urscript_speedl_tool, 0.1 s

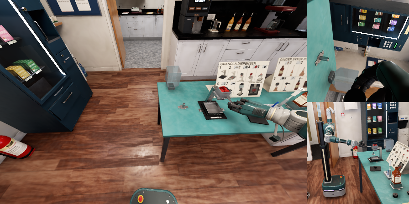R 459 439 388, -4 48 87, -99 -15 3, 31, tips 15 22 124, 23 67 126, 6 69 125, -10 43 56, -22 42 51. Base. Camera 643, 0 72 69, 100 0 0

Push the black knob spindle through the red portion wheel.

speedl(in_tool([-0.005, -0.019, 0.022, -0.01, -0.02, -0.07]), a=5)
rq_move(212)
set_thumb([0.000, 0.000, 0.000])
set_index([0.000, 0.000, 0.000])
set_middle([0.000, 0.000, 0.000])
set_ring([0.000, 0.000, 0.000])
set_little([0.000, 0.000, 0.000])
set_base([0.000, 0.000, 0.00])
